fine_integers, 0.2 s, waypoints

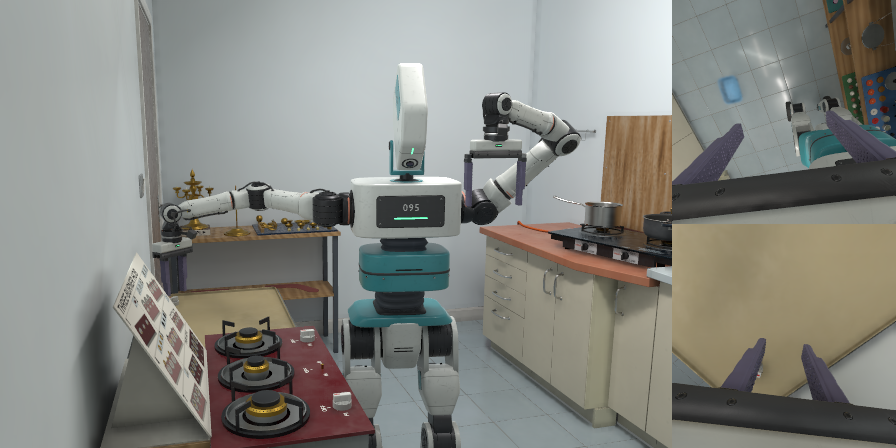R -74 -743 84, 0 1 -100, 78 -62 0, 56. L 286 200 416, 0 1 -100, 0 -100 -1, 128. Base. Camera 1840 -333 638, -98 6 -18, 7 100 -1
-7442,-74341,8399,-28265,-13643,-85,5590,28645,20032,41623,-31354,-15,-49,12800,0,0,0

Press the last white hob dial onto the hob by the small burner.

-15624,-76802,7399,-28955,-12126,6,5590,28554,20121,41575,-31432,-13,-8,12800,21,-1,0
